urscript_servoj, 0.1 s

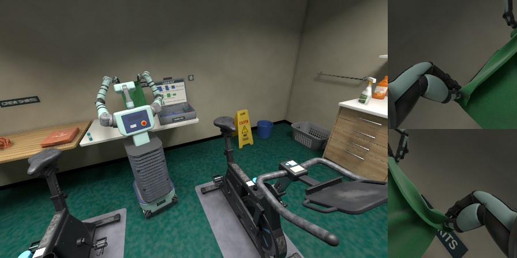R joints 92 49 -2 85 74 -97 41, 658 -254 502, 66 16 -73, 71 17 68, 0, tips 11 33 104, 18 45 105, 3 45 107. L joints 116 30 -35 51 79 -60 26, 715 -29 502, 55 -41 -73, -59 43 -68, 0, tips 11 -31 105, 19 -42 105, 2 -42 106. Torso joints 163. Base. Camera -1475 214 822, 78 -43 -46, -52 -85 -8
servoj([1.6096, 0.8610, -0.0303, 1.4920, 1.2841, -1.6857, 0.7241]) # right
rq_move(255) # right
set_thumb([0.011, 0.033, 0.104]) # right
set_index([0.018, 0.045, 0.105]) # right
set_middle([0.003, 0.045, 0.107]) # right
servoj([2.0287, 0.5240, -0.6174, 0.8880, 1.3814, -1.0462, 0.4549]) # left
rq_move(255) # left
set_thumb([0.011, -0.031, 0.105]) # left
set_index([0.019, -0.042, 0.105]) # left
set_middle([0.002, -0.042, 0.106]) # left
set_torso([0.163])
set_base([0.000, 0.000, 0.0000])

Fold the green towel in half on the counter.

set_thumb([0.018, 0.066, 0.085]) # right
set_index([0.016, 0.024, 0.094]) # right
set_middle([0.004, 0.028, 0.098]) # right
set_thumb([0.018, -0.067, 0.085]) # left
set_index([0.015, -0.018, 0.092]) # left
set_middle([0.004, -0.030, 0.098]) # left
